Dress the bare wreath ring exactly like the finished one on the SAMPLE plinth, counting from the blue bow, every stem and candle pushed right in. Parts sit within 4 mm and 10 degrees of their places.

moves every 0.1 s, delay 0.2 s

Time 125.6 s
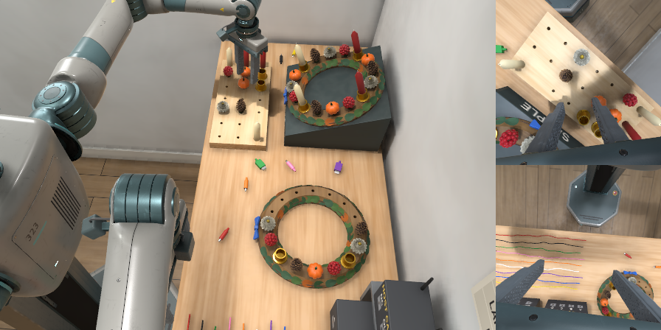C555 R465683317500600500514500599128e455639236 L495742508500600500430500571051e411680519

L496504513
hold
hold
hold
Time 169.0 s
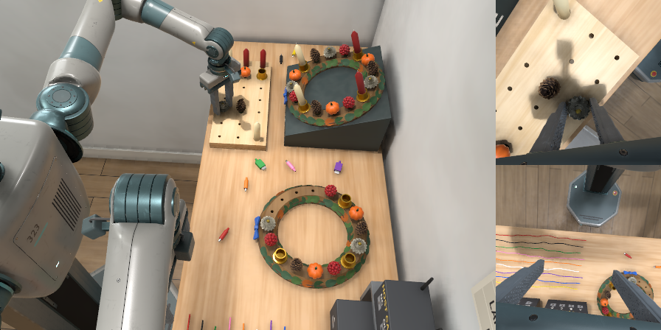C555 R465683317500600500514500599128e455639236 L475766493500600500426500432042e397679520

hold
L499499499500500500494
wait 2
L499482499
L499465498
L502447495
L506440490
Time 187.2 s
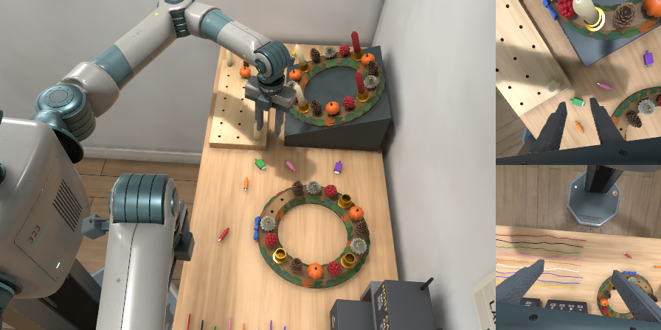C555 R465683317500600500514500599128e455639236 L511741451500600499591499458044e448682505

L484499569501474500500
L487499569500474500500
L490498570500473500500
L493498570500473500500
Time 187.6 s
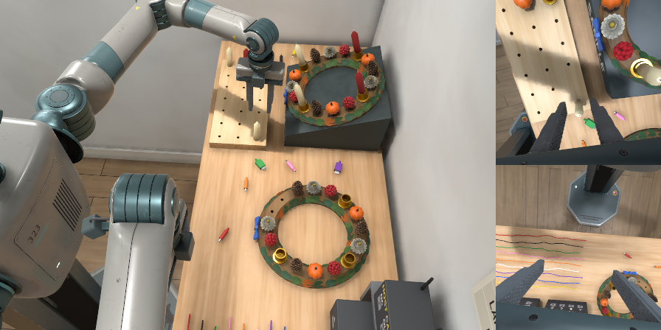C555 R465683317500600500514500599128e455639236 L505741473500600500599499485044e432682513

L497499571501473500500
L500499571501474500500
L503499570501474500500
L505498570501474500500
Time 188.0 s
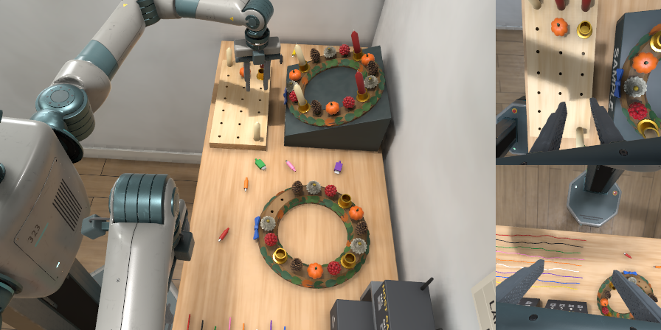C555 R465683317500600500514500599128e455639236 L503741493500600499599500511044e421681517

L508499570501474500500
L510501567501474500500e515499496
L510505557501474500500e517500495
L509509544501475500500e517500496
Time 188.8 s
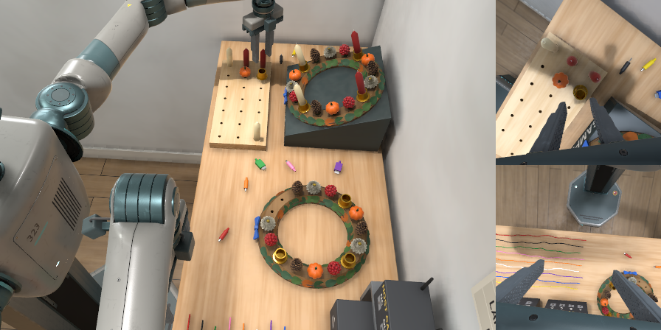C555 R465683317500600500514500599128e455639236 L508744532500600499577501563044e424681516

hold
hold
L499514499
L500528499
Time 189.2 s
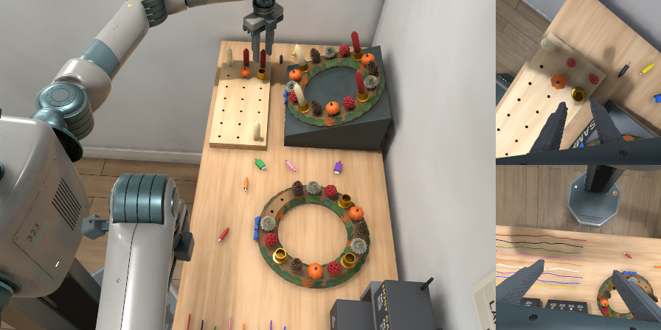C555 R465683317500600500514500599128e455639236 L509744532500600500576500565044e425681515

L499541499
L499544499
L499539499
L499531499
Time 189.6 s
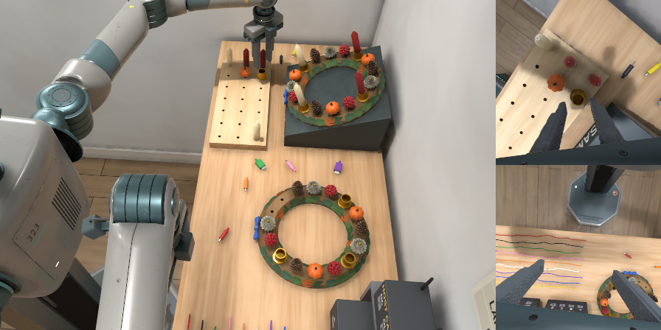C555 R465683317500600500514500599128e455639236 L509753532500600500576500565044e425682515

L499520499
L498513499
hold
hold
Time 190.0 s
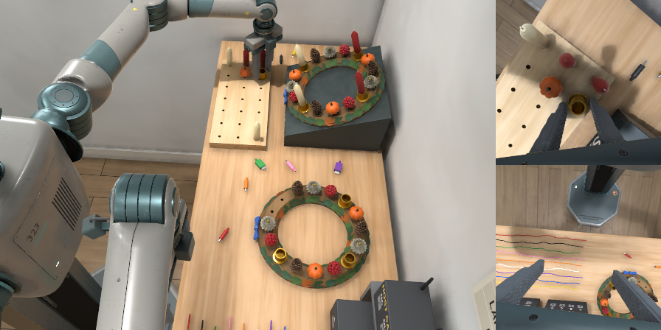C555 R465683317500600500514500599128e455639236 L509763532500600500576500565044e426684515

L499500499
hold
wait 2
L499498499500500499460
L499498499500500500460
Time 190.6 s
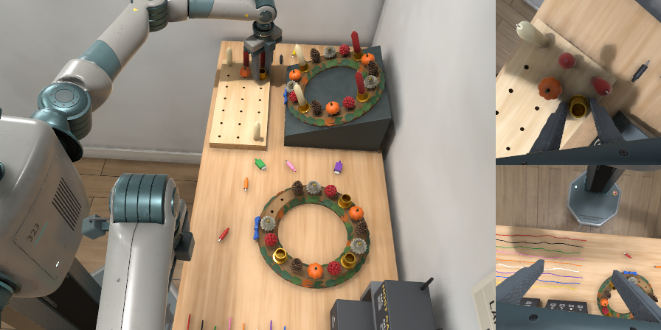C555 R465683317500600500514500599128e455639236 L509765532500600500576500565044e426685515

L499498499500500500470
L499498499
hold
hold
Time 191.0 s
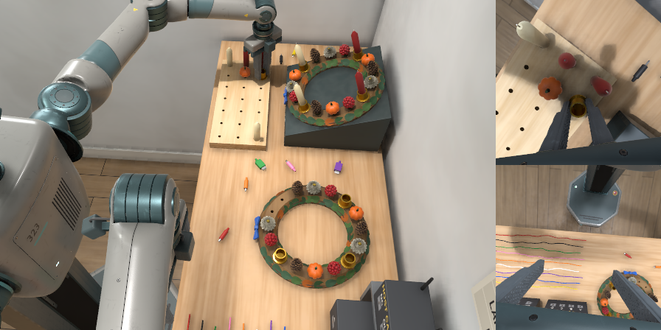C555 R465683317500600500514500599128e455639236 L509765532500600500576500565028e426685515

hold
hold
hold
L498497499
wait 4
L499482499
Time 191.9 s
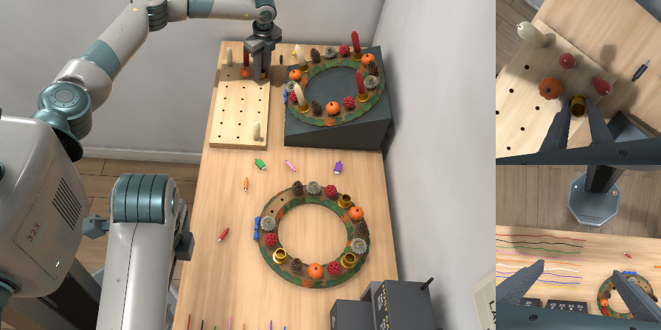C555 R465683317500600500514500599128e455639236 L509765532500600500576500565028e426685515

L499465498500501500500
L498449489500508499500
L497443476500516500500
L497449459500522500500
L497459445500525500500
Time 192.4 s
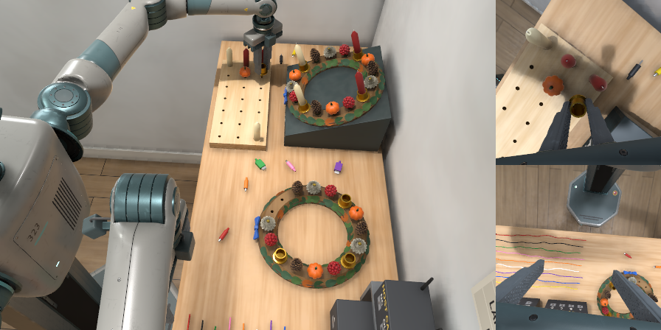C555 R465683317500600500514500599128e455639236 L509759532500600500576500565028e425683516

L497472434500525500500
L498482428499526501500
L498489425499526501500
L499494424499526501500
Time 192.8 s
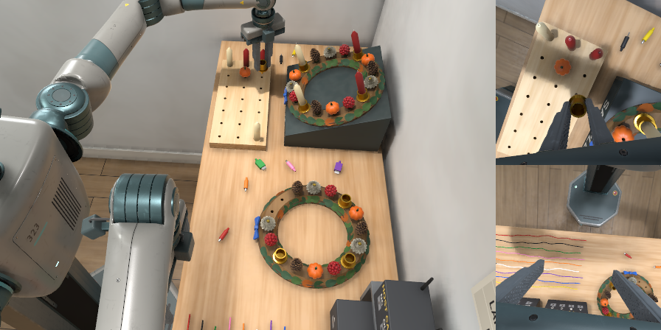C555 R465683317500600500514500599128e455639236 L508743517501600501590499543028e422681516

Re501502501 L500497424499526501500e520499493
L501498424499526500500
L503498423499526500500
L504498423499527500500
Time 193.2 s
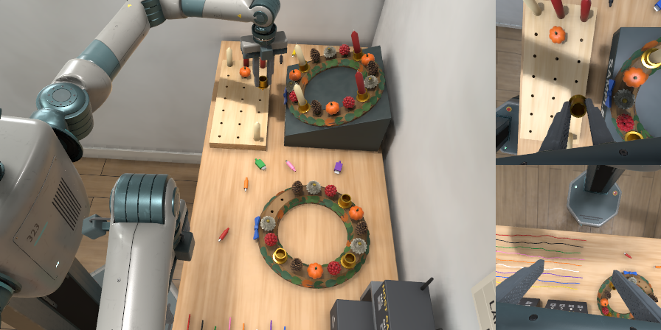C555 R465683317500600500514500599128e455639236 L508740494500600501599500516028e426682515

L505499424499526500500
L506499425500526500500
L507499425500526500500
L508499425500526500500
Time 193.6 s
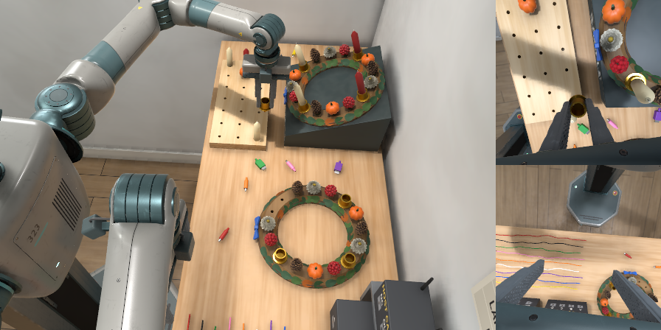C555 R465683317500600500514500599128e455639236 L510740473500600500600500490028e435681512

L509498425499526500500e550500470
L509498425499526500500
L511498426500526500500
L512499426500526500500
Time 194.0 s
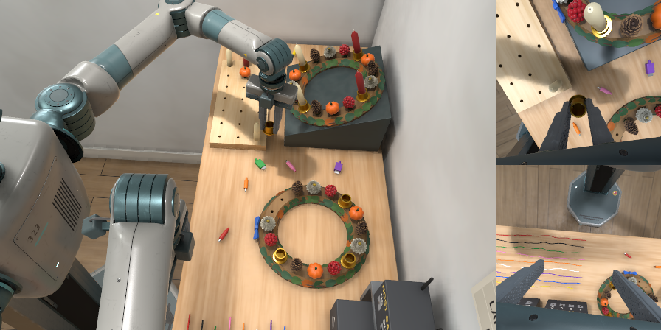C555 R465683317500600500514500599128e455639236 L513741447500600500591500459028e450683504

L513499426500526500500
L514500428499526500500
L512505439499526500500
L509509453499524500500
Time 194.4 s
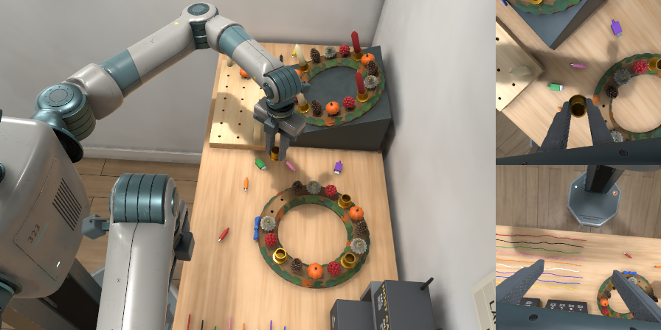C555 R465683317500600500514500599128e455639236 L517740424500600500576500435028e466683491

L505508472500517499500
L501505486500510499500
L500501495
L499499498
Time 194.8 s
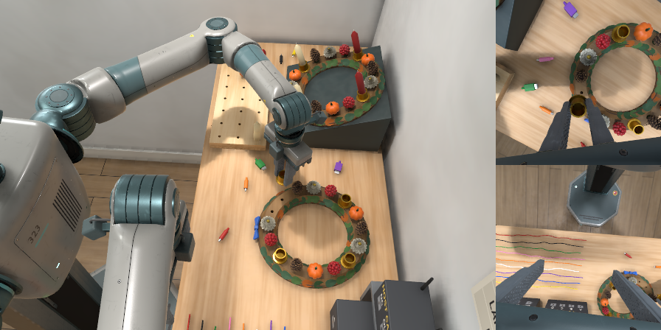C555 R465683316500600500514500599128e455639236 L520743407499600500557500418028e477685480

hold
hold
hold
L499521500
L499541500e499516500
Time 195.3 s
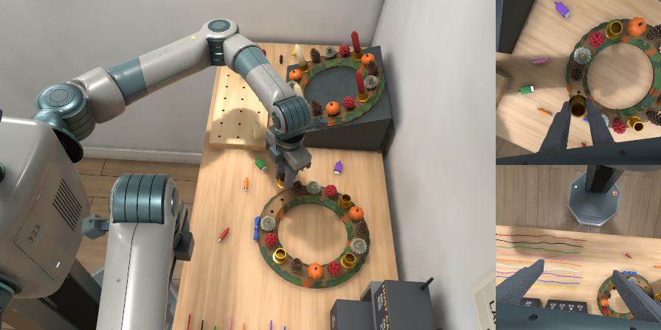C555 R465683317500600500514500599128e455639236 L521743406500600500554500416028e477685479

L499548500e499520499
L499539500
L499525499
L499517499
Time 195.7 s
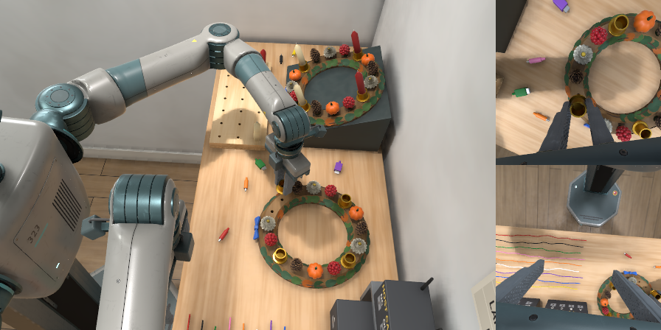C555 R465683316500600500514500599128e455639236 L521751406500600500554500416028e477689479

L498510499
hold
L499501500
hold
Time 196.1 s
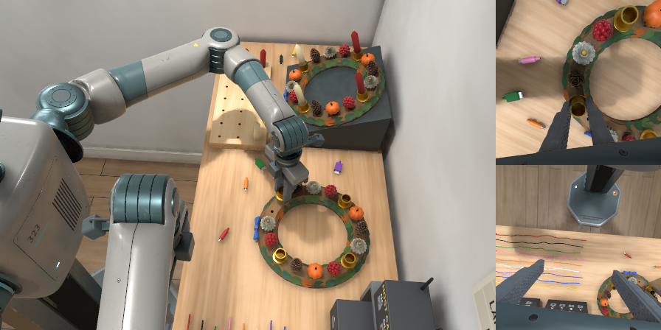C555 R465683317500600500514500599128e455639236 L521760406500600500554500416028e477692479

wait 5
L499499500
hold
hold
L499504500
L499509500
L499512499
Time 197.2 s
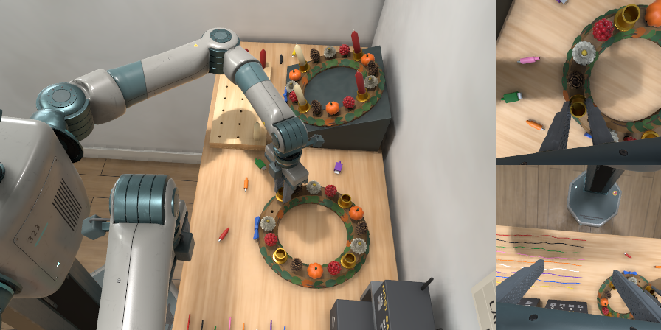C555 R465683316500600500514500599128e455639236 L521761406500600500554500416028e477692479

L499511499
L499508499
hold
hold
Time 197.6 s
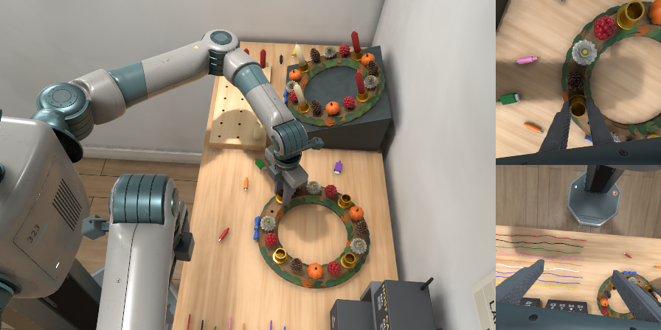C555 R465683317500600500514500599128e455639236 L521764406500600500554500416028e477694479

hold
hold
L499500500500500500524
L499499500
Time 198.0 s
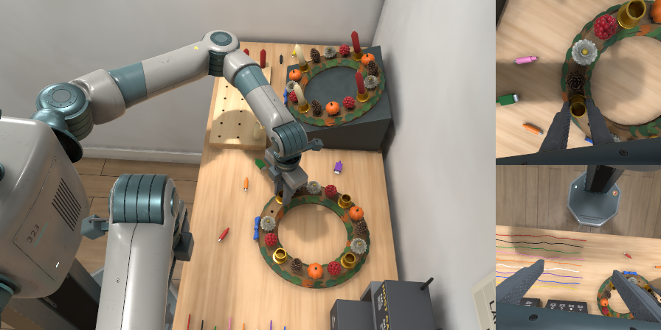C555 R465683317500600500514500599128e455639236 L521765406500600500554500416028e477694479

hold
L499495500
L498488499
L498477501
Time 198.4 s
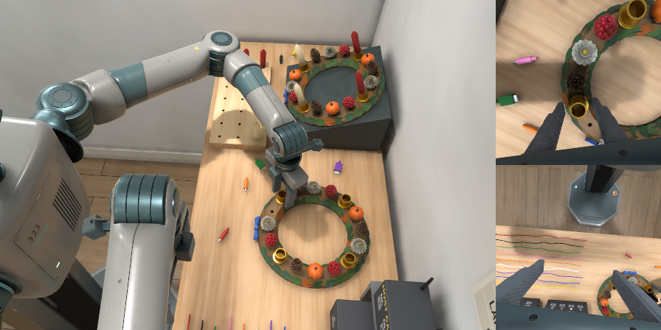C555 R465683317500600500514500599128e455639236 L521765406500600500554500416052e476694479

L497461509
L494449520500501500500
L491448537500508500500
L487455552500515500500
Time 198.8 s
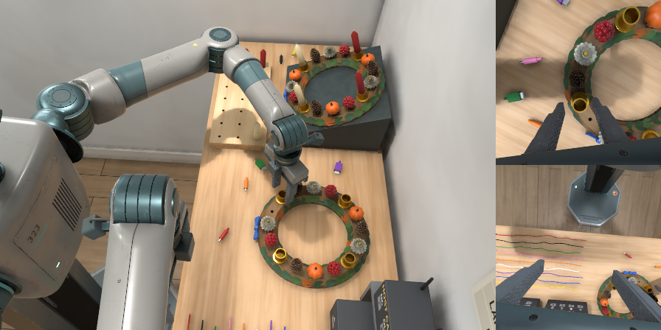C555 R465683316500600500514500599128e455639236 L521758408500600500554500416052e476692480

L485467564500521500500
L484477570500524501500
L483486573500525501500e452490541
L483491573501525501500
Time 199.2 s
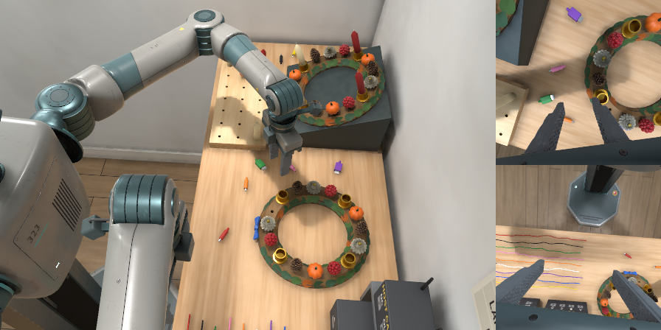C555 R465683317500600500514500599128e455639236 L517744424501600500540499408052e468685490

L482495573501525500500
L482496574501526500500
L482498574500526500500
L482498575500526500500
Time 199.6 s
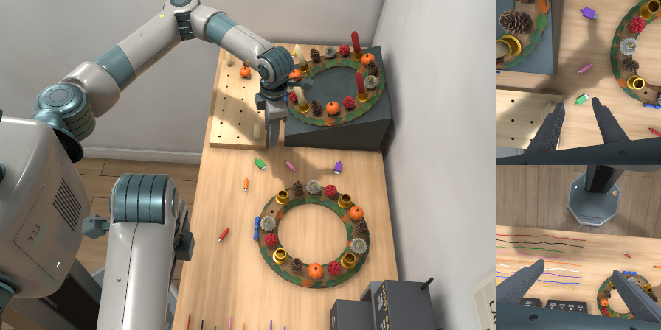C555 R465683317500600500514500599128e455639236 L513742444500600500517500401052e452683503

L483499574500525500500
L483499575501525500500
L482499574501525500500
L482498574501526500500
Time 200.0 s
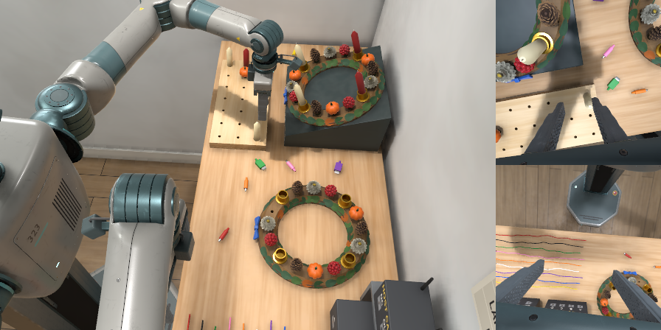C555 R465683317500600500514500599128e455639236 L508741468500600499489499401052e435682512

L482498574501526500500
L483499574501526500500
L483499575501525500500
L483499575501525499500
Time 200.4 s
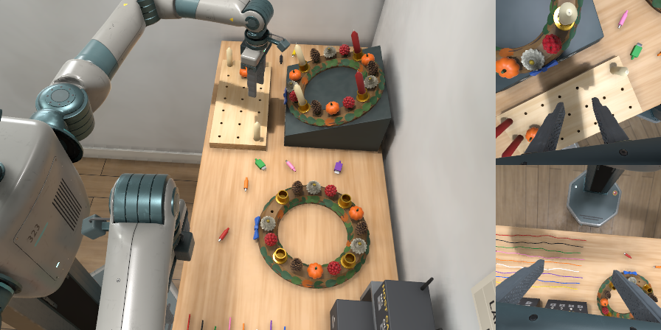C555 R465683317500600500514500599128e455639236 L502741494500600499458499409052e422681517

L482499575501525499500
L482500572501526499500
L485504561501526500500
L488508546501524500500
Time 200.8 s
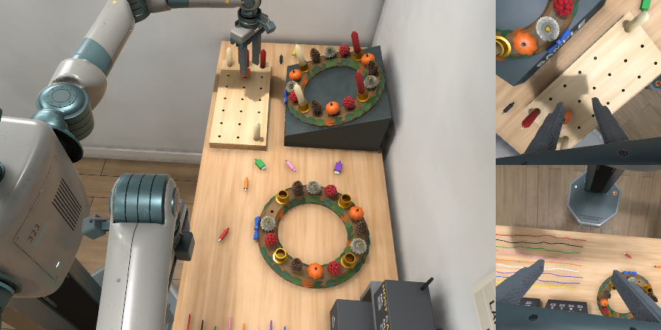C555 R465683317500600500514500599128e455639236 L497742518500600499435499424052e413680519

L493508528501518500500
hold
L498501504
hold
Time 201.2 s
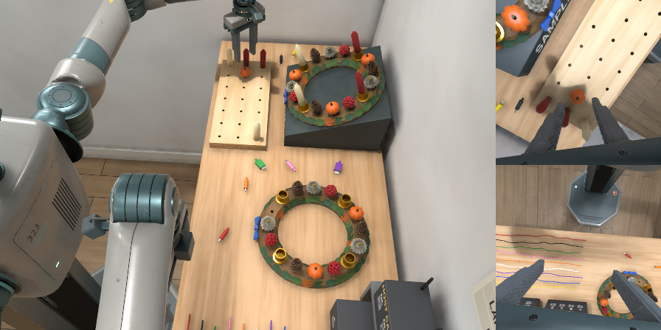C555 R465683317500600500514500599128e455639236 L494744533500600499419499442052e410680519

hold
hold
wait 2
L500498498
hold
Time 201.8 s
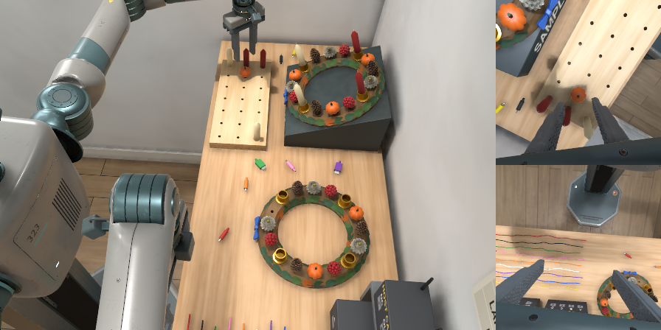C555 R465683317500600500514500599128e455639236 L494744534500600500418500443052e409680519

hold
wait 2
L498514499
L498530500
L497543500
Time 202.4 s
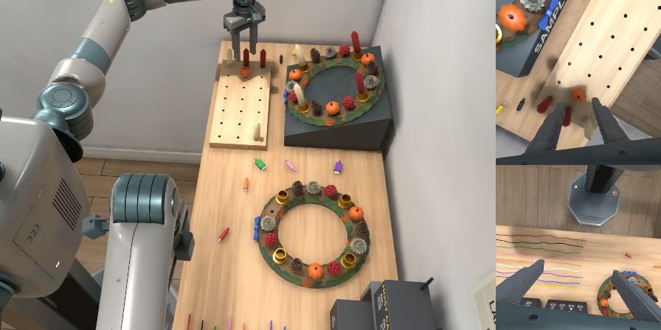C555 R465683317500600500514500599128e455639236 L494744534500600500418500443052e410680519

L498547500
L498541500
L499532499
L499521499
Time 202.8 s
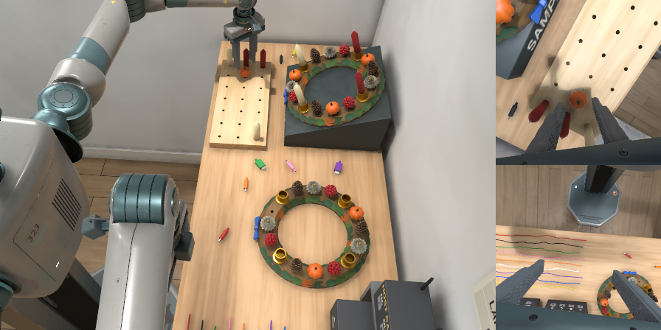C555 R465683317500600500514500599128e455639236 L494755534500600500418500443052e410680519

L499513499
hold
hold
hold
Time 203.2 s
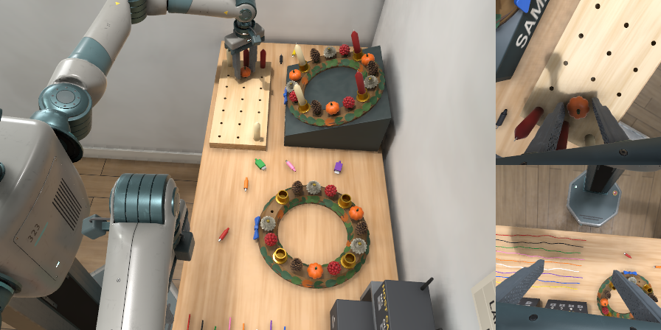C555 R465683317500600500514500599128e455639236 L494765534500600500418500443052e411681519

hold
L498499499500500500494
hold
L498499499500500500494
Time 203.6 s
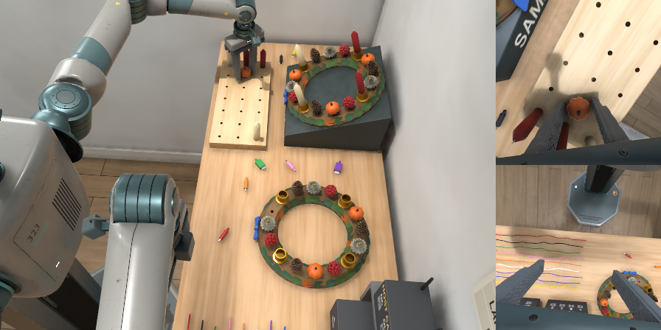C555 R465683317500600500514500599128e455639236 L494765534500600500418500443052e411681519

hold
L499498500500500500494
hold
hold
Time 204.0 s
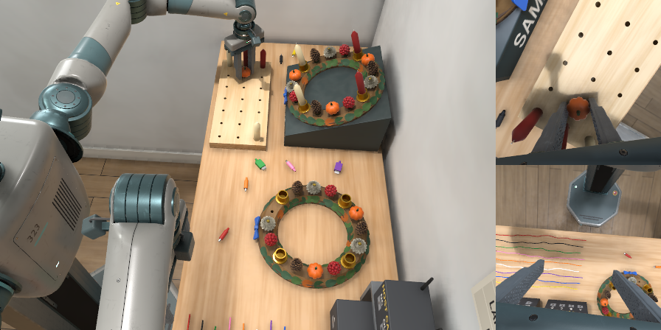C555 R465683317500600500514500599128e455639236 L494765534500600500418500443040e411681519

hold
L499482499500500500494
L499465497
L500447490
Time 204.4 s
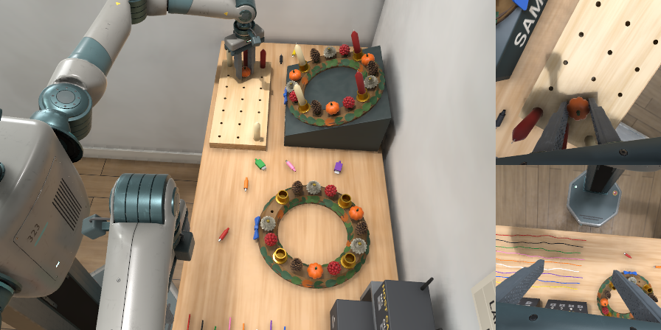C555 R465683317500600500514500599128e455639236 L494765534500600500418500443038e411681519

L501440479
L504444462500504500500
L506453448500508500500
L508465437500511500500
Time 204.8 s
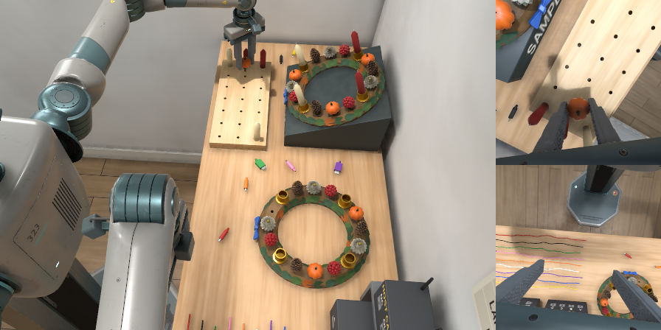C555 R465683317500600500514500599128e455639236 L494750530500600500418500443038e409680519

L509475430500512500500
L509483426500513501500
L509489424499513501500
L509494423499513501500
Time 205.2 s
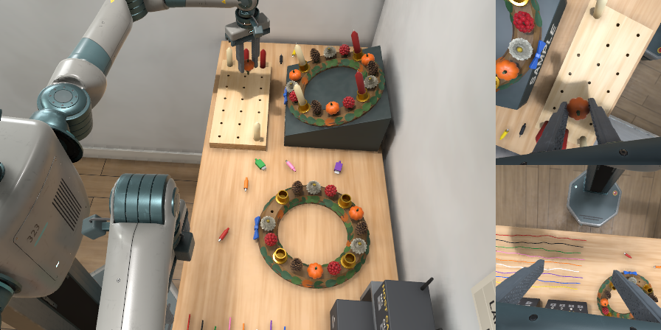C555 R465683317500600500514500599128e455639236 L497739511501600501412501453038e411679519

L509497424499513500500
L509498424499513500500
Re501501501 L510499424499513500500e541506487
L510498424499512500500
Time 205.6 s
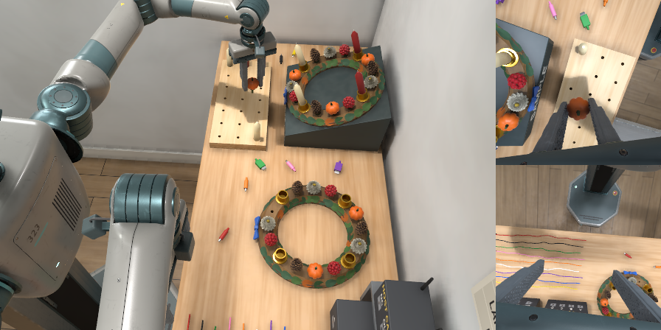C555 R465683317500600500514500599128e455639236 L500737491500600501407500464038e420681517

L510498424500512500500
L509498424500513500500
L509499423500513500500
L509499423499513500500
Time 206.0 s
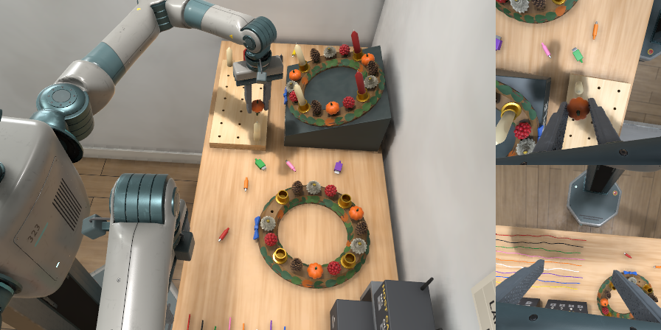C555 R465683317500600500514500599128e455639236 L504737464500600501402500479038e433683513

L509499424499513500500
L509499424499513500500e555504463
L509499424500513500500
L509498424500512500500
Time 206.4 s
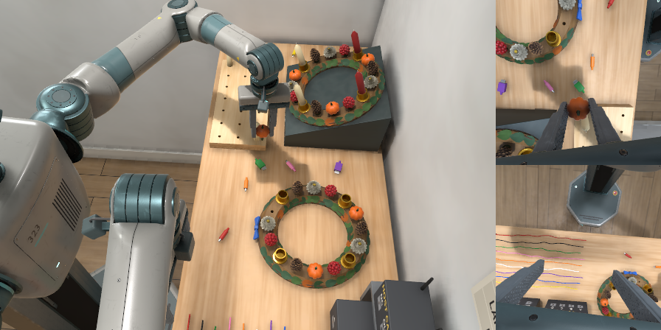C555 R465683317500600500514500599128e455639236 L507737440500600500400500493038e450686504

L509499424500512500500
L509502424499512500500
L509506427499512499500
L507513440499509499500
